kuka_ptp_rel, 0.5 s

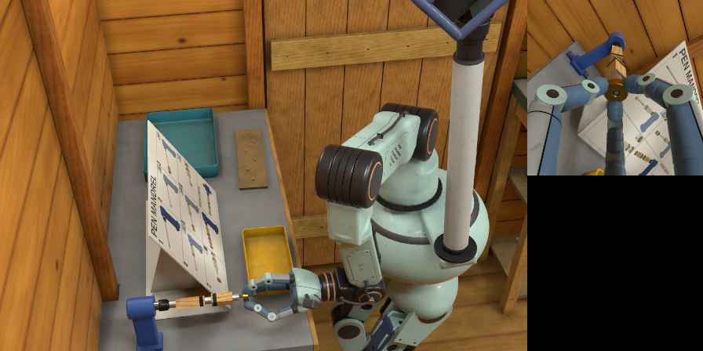R joints -58 61 135 -121 104 -107, 368 253 124, 100 3 0, 2 -86 50, 19, tips 0 -17 146, 17 9 146, -15 9 146. Torso joints 303. Base. Camera 406 1198 1219, -6 -77 -63, -99 10 -3

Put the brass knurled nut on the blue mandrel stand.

PTP_REL {A1 0.88, A2 -0.19, A3 -0.36, A4 -1.01, A5 -0.14, A6 -0.61}
GRIP(4.3)
